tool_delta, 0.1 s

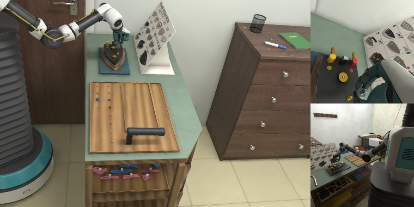R -91 867 1603, 0 100 0, 36 0 93, 15, tips 15 31 124, 24 60 126, 7 62 125, -10 43 56, -22 41 51. Base. Camera 979, 8 61 79, 99 -13 0

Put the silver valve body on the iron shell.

R499499521499500500485t503516496i498492498m500492497r500500500l500500500 B500500500
